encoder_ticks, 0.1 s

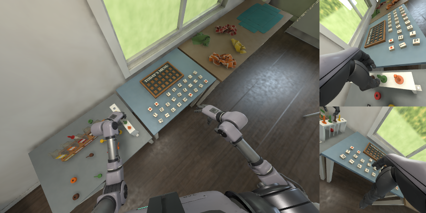R joints -27 42 131 35 -58 1, 350 -330 1092, 0 0 -100, 91 42 0, 96, tips 15 -12 123, 26 105 124, 5 106 125, -16 106 122, -40 102 103. L joints -1 1 102 19 -69 -31, 462 220 998, 0 0 -100, -87 50 0, 32, tips 15 -23 124, 23 -70 125, 5 -70 125, -11 -40 66, -27 -38 59. Torso joints 702. Base. Camera 215 -11 1789, 35 -7 -93, -20 -98 0
1736,2521,3541,2451,1385,2063,96,15,-12,123,26,105,124,5,106,125,-16,106,122,-40,102,103,2040,2056,3212,2269,1259,1691,32,15,-23,124,23,-70,125,5,-70,125,-11,-40,66,-27,-38,59,702,0,0,2048

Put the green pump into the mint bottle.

1736,2521,3541,2451,1385,2063,96,15,-12,123,26,105,124,5,106,125,-16,106,122,-40,102,103,2040,2056,3201,2270,1270,1688,31,15,-24,124,23,-70,125,5,-69,125,-12,-40,66,-27,-38,59,702,0,0,2048
